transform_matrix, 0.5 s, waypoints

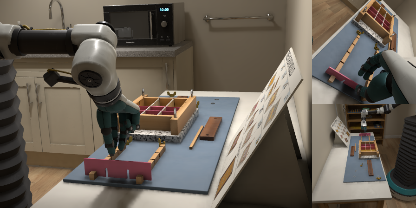R 383 -542 86, 0 0 -100, 50 87 0, 18, tips 15 30 125, 24 63 125, 7 63 126, -10 40 66, -21 39 59. Base. Camera 273 -1380 387, 23 94 -24, 97 -25 -4
matrix: -0.865 0.501 0.002 0.383 0.501 0.865 -0.001 -0.542 -0.002 0.000 -1.000 0.086; gripper: 0.018; thumb: 0.015 0.030 0.125; index: 0.024 0.063 0.125; middle: 0.007 0.063 0.126; ring: -0.010 0.040 0.066; little: -0.021 0.039 0.059
base: 0.000 0.000 0.000

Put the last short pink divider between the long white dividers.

matrix: -0.865 0.502 0.002 0.382 0.502 0.865 -0.002 -0.541 -0.003 0.000 -1.000 0.054; gripper: 0.008; thumb: 0.015 0.037 0.124; index: 0.024 0.060 0.125; middle: 0.007 0.058 0.125; ring: -0.010 0.040 0.065
